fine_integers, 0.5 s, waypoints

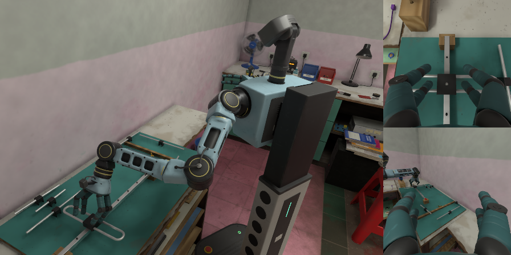R 385 -79 368, 19 98 -7, 98 -18 12, 112, tips 19 -66 131, 19 66 131, -19 66 131, -19 -66 131. L 98 737 111, -28 47 -84, 86 50 -1, 57, tips 19 37 131, 19 -37 131, -19 -36 131, -19 37 132. Base. Camera -584 862 804, 71 -53 -47, -56 -83 9
38530,-7888,36843,-13534,-12602,-13890,11170,1858,-6584,13116,1857,6569,13121,-1857,6570,13121,-1857,-6569,13122,9792,73740,11095,-13031,-22584,-3809,5720,1858,3658,13099,1857,-3682,13098,-1857,-3646,13141,-1857,3665,13164,0,0,0

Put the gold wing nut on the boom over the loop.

38544,-7902,36836,-13524,-12601,-13901,11170,1858,-6583,13117,1857,6567,13123,-1857,6567,13123,-1857,-6567,13123,13154,69775,12613,-15621,-21168,-4570,1929,1858,1501,13112,1857,-1639,13115,-1857,-1602,13083,-1857,1626,13094,-10,-1,-1
